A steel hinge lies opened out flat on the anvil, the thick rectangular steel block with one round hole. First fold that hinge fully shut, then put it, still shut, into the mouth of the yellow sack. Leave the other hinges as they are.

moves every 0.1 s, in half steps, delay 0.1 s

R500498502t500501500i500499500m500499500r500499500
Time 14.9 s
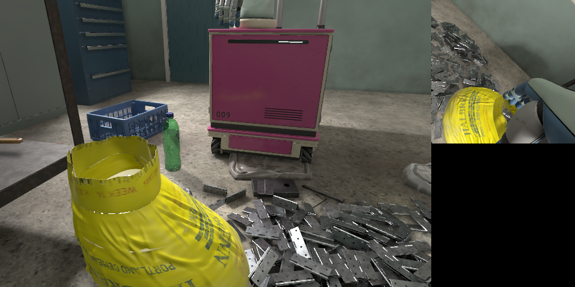C523 R514499458501600500474500404081t513490603i518589604m503590605r489590602l476588586e525354520

R504512503500494500500
R511532509500486500500i500498501
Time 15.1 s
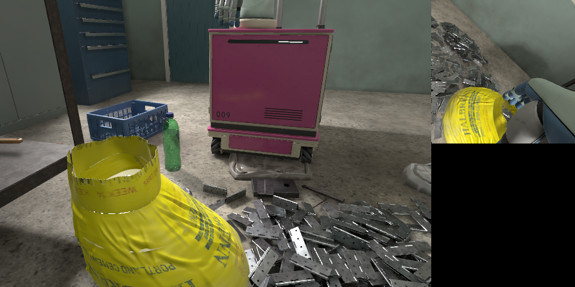C523 R515500458501600500475500403081t513491603i518588604m503589605r489589602l476588586e524355519

R516558514500478500500t500501501m500498500r500498500l500498501
R520578518500470502500t500503501i500498501m500496500r500497500l500497502
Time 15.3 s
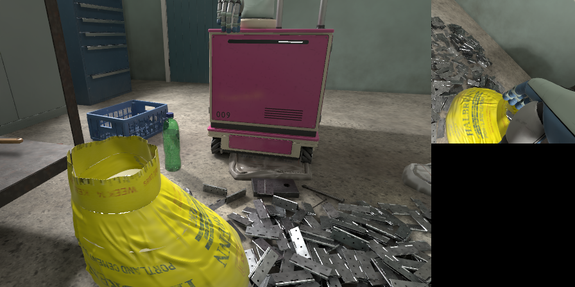C523 R516506459500600500483500401081t513491603i518587605m503588605r489588602l476587586e520359515

R525592519500464502500m500497500
R527594521500462500500t500501500m500499500r500499500l500501499
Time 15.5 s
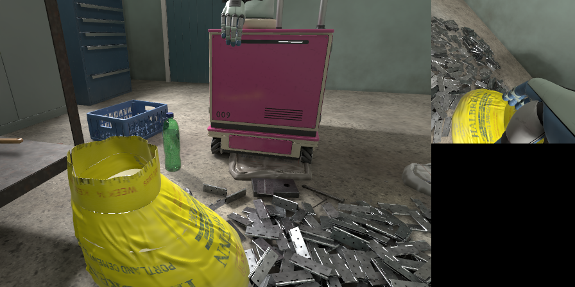C523 R519516461499600501496501400081t513493604i518586605m503586605r490586602l476585587e515366507

R525592521502464500500t500504501i500499500m500499500r500498500l500498501
R525592521502464500500t500518503i500491502m500495500r500496500l500497501
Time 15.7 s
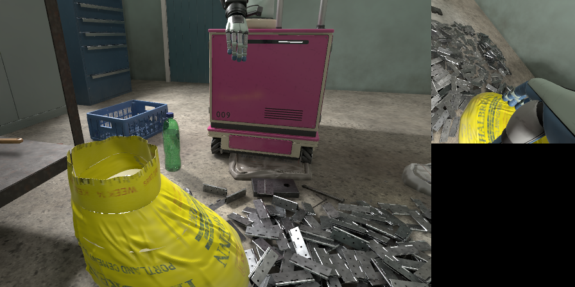C523 R522526463499600501511501401080t513493604i518585605m503586605r490586602l477584588e510376500

R525590521500464500500t500503500i500497500m500496500
R525592521500464500500t500499500i500501500m500499500r500497500l500499500
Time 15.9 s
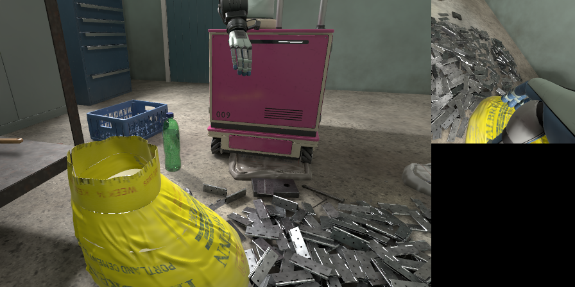C523 R524537466499600501524501403065t513504607i518580607m503582605r490583602l477580590e506386494

R525592519500464502500t500505500i500496500m500497500r500498500
R525594521502464502500t500499499i500498499r500498500l500501500
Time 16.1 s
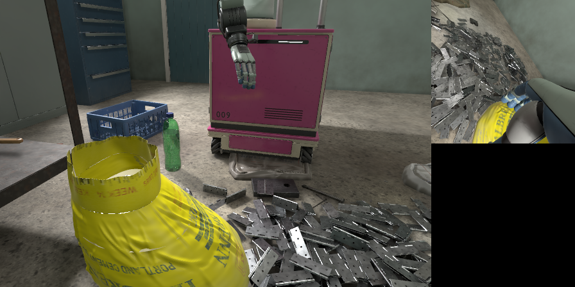C523 R527547468498600501537502407070t513500606i518582606m503582605r490581602l477579590e504396488

R525594521502462500500m500497500r500498500
R525592519500464500500t500496498i500500499m500498500r500497500l499500500
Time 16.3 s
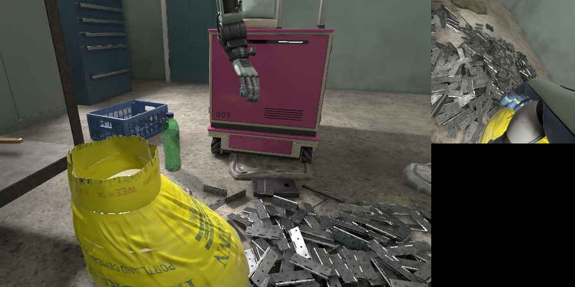C523 R530557470498600502550503414065t513501605i518579606m503579605r490580602l477580590e502407484

R525590519500464500500t500500499m500499500r500497500
R525590519502464502500t500511501i500493501m500496500r500496500l500497501
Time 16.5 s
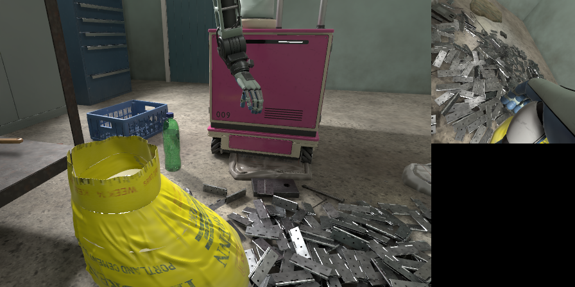C523 R533568472498600502562503421066t513500604i518579605m503579605r490578602l476579590e501417480

R525590519502464502500t500503500i500497500
R525592521500464500500t500512500i500494500m500496500r500497500l500497501
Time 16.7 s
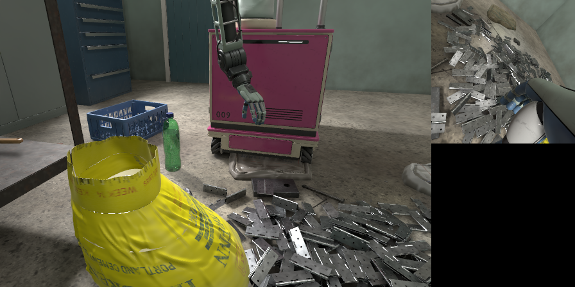C523 R535578474497600502572504431057t513506605i518574606m503576605r490576602l477577591e501427477

R525592521500464500500t501521498i500490500m500494500r500498500l500498501
R525590519500464502500t500503500i500498500m500498500r500497500
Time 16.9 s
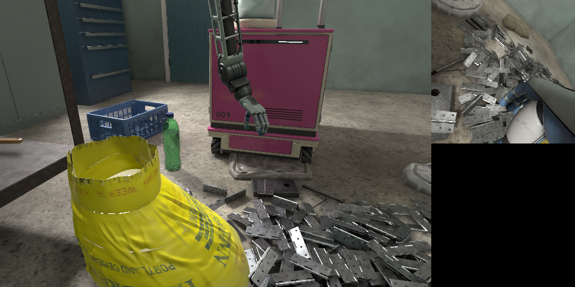C523 R538588476497600502581503441046t513514605i518571606m503573605r490575602l477576591e502438475

R525592519500464502500t500493500m500498500l500498500e526590485
R525590519502464502500t500492500i500500499m500497500r500495500l500498500e527590489
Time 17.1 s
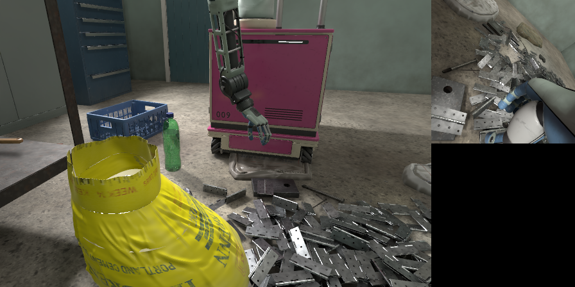C523 R540599478496600501588504453045t513513605i518570606m503572605r490573602l477575592e505448474

R525590521502464502500t500495500i500500499m500498500r500498500e528590495
R525590519500464500500t500499500m500499500l500499500e530590498
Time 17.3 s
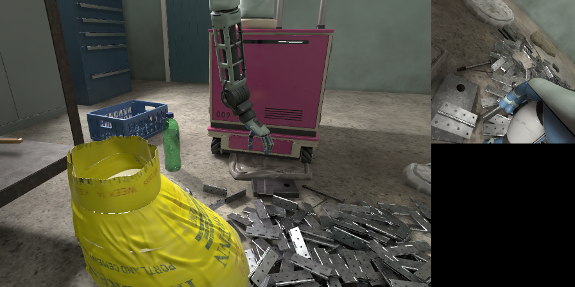C523 R543609481495600502594505466047t513510605i518569605m504570605r490571602l477574592e507458473

R522580515500468500500i500500501m500499500r500499500l500498500e530578500
R516562512500476502500i500499501
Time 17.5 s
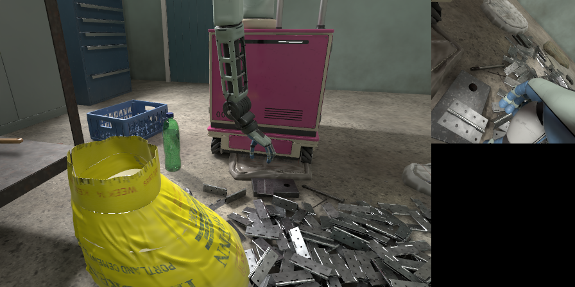C523 R546618482495600501597505478048t513509605i518570605m504570605r490571602l477573592e511467473

R511538509500484502500i500499500
hold
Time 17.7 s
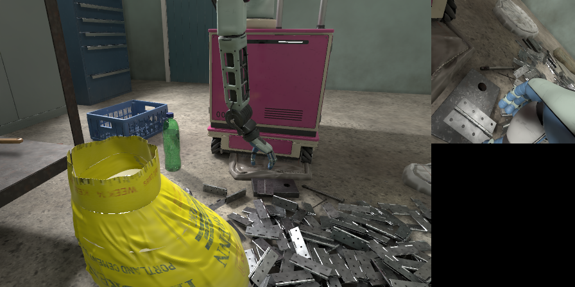C523 R547623483495600501599505485048t513509605i518569606m504569605r490570602l477572592e513472473

hold
hold
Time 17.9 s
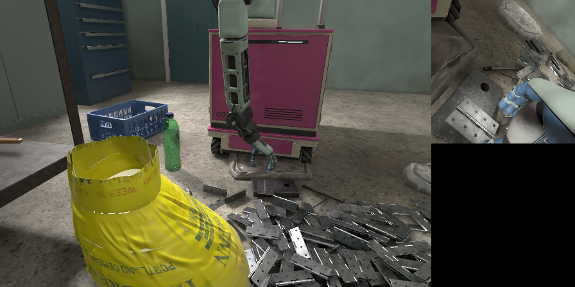C523 R547623483495600501599506485047t513509605i518569605m504569605r490570602l477572592e513472473

R500498500
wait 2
R500496500
hold
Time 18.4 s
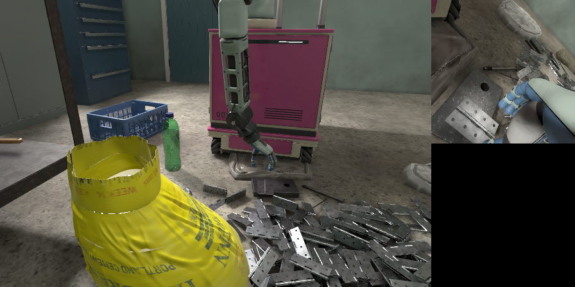C523 R547623483495600501599506485047t513509605i518569605m504569605r490570602l477572592e513472473

hold
R502504502
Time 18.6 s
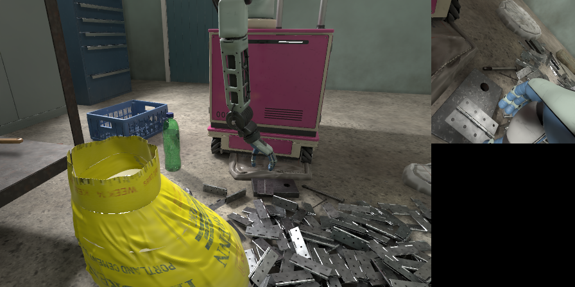C523 R547623483495600501599506485047t513509605i518569605m504569605r490570602l477572592e513472473

R505532509
R508560515500502498500
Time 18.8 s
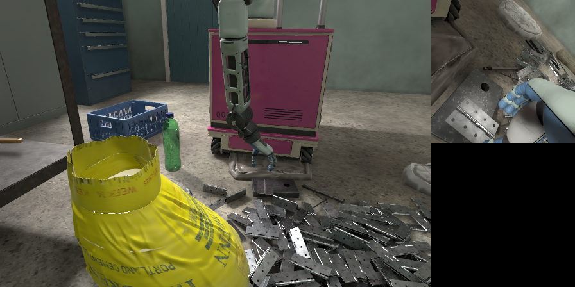C523 R547624484495600501599506485047t513509605i518569605m504569605r490570602l477572592e513472473

R505572511
R502570504
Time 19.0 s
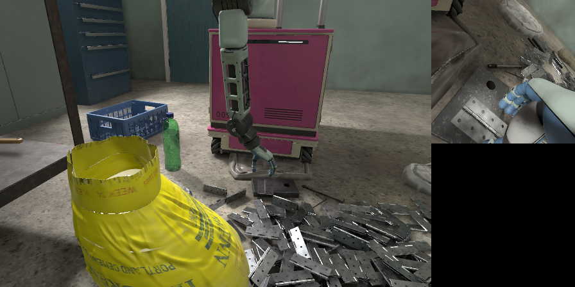C523 R548632485495600501599505484047t513509605i518569605m504569605r490570602l477572592e514479475

R502556502
R500538500
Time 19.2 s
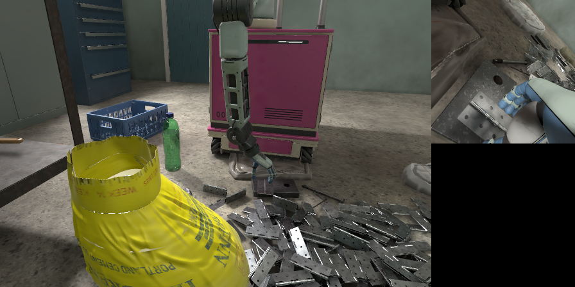C523 R549641486496600501599505484047t513509605i518569605m504569605r490570602l477572592e515490478

R500522498
R498512500
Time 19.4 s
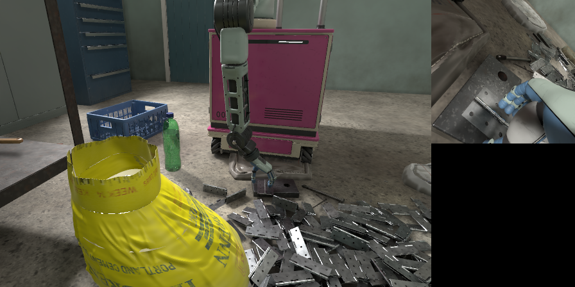C523 R548644485496600501599505484047t513509605i518569605m504569605r490570602l477572592e515492478

R486506504497500494500
R472504505497500488500
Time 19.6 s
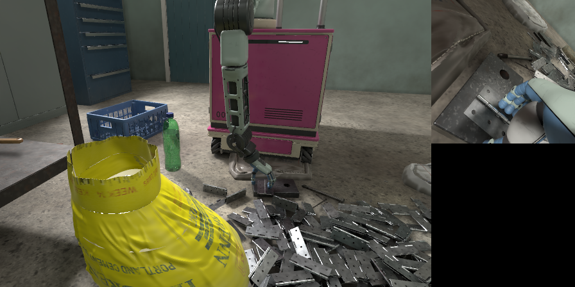C523 R547645486497600500599503484047t513509605i518569605m504569605r490570602l477572592e514494479

R472504503498500482500
R478506503497500476500
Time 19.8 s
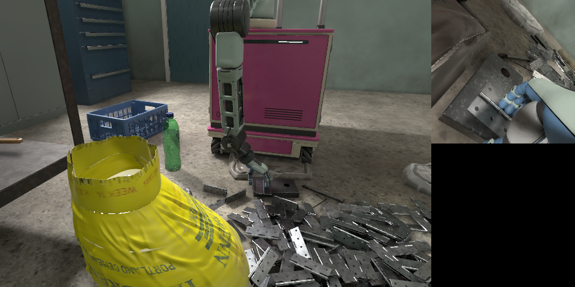C523 R545645486504600499599496484048t513509605i518569605m504569605r490570602l477572592e511496481

R480508504495500472500
R480506504495500474500
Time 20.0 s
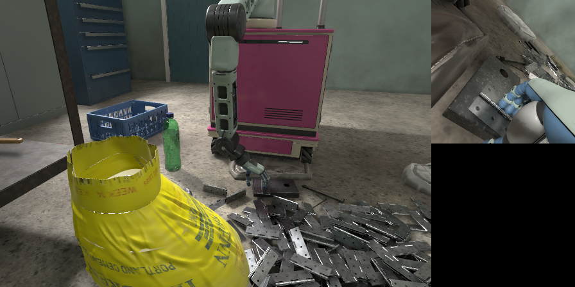C523 R543646486514599498598486484048t513509605i518570605m504570605r490570602l477572592e507499484

R474506505497500478500
R472504505498500484500t500503499r500497500l500497500
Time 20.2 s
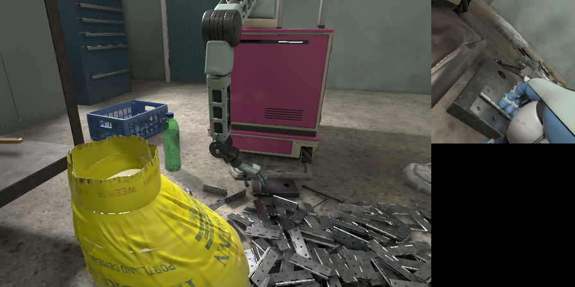C523 R540647487523597496596477484048t513509605i518570605m503570605r490570602l477572592e505503487

R482502504499500490500t500507499i500496500m500498500r500494500l500494500
R498500502499500494500r500495500
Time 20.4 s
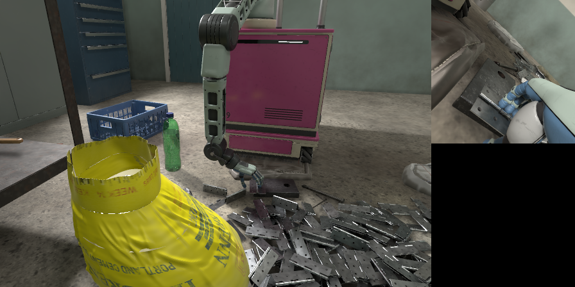C523 R538647487527596496595473485044t513512604i518569605m503569605r490567602l477568592e503505489

R506498499497500494500t500506500i500495500m500496500r500499500
R506498499497500494500t500505500i500495500m500496500r500499500l500496500
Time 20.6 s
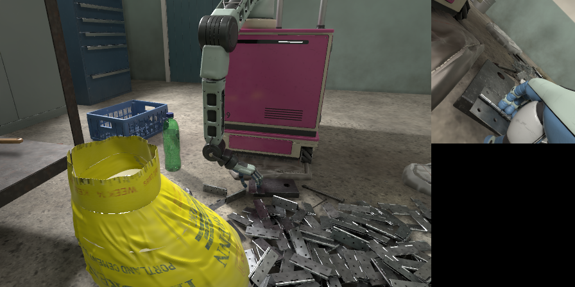C523 R539647487529596495594471485038t513516604i518566605m503568605r490565602l477566592e503506490

R506496499500500500500t500505500i500495500m500496500r500499500
R508494497501500508500t500507499i500494500m500495500l500496500
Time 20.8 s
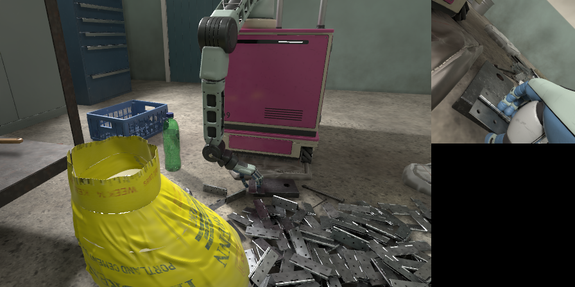C523 R539647487530595495594470485034t513518604i518564605m503566605r490565602l477564592e503506490

R508494497502500518500t500508498i500494499m500495499r500498500l500496500
R508492497503500528500t501510498i500493499m500495499l500496500
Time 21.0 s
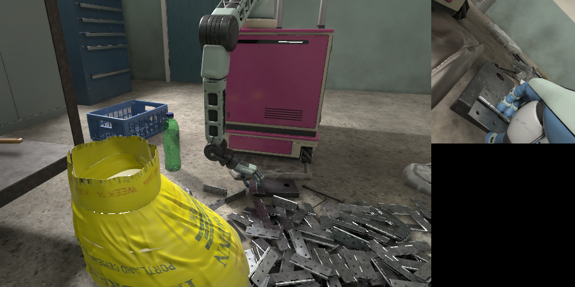C523 R540646487524597496596476485032t513519604i518562605m504563605r490564602l476561592e504503487

R510492497506500533500t501512497m500495499r500498500
R510492497506500535500t501513498i500492499r500498500l500498500
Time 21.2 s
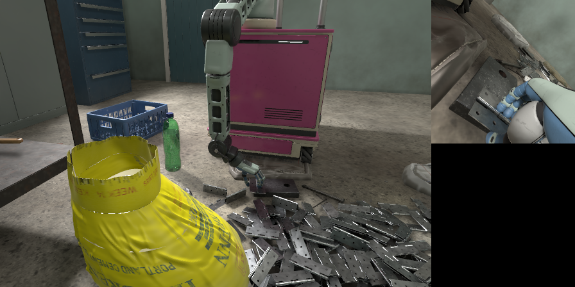C523 R541646487515599497598485484030t513519604i518561605m504562605r490563602l476559592e505501486

R510492497505500538500t501514497i499492499m500496500
R514494498505500538500t501514496i499491498m500495499r500498499l501498500
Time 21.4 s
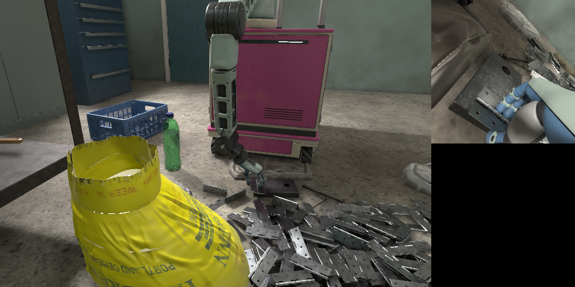C523 R541645486498600500599502484027t513521604i518560605m504561605r490562602l476558592e510494481

R520496498507500537500t502515496i499490498m500494499r500497499
R522496497507500537500t502513497i500490498m500493499l500497500
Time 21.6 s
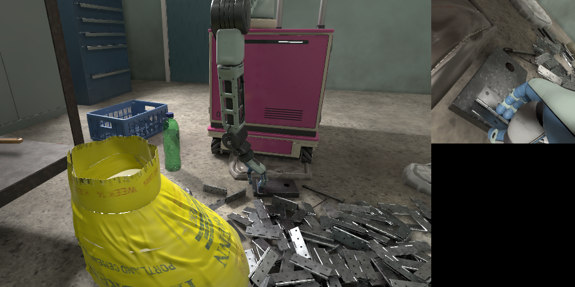C523 R542645486488599502598513484018t513527602i517557604m503559605r490561602l477557592e513492479

R524496497506500535500t501509497i500491498
R526496495504500536500t500510497i500492498m500495499r500499500l500497500
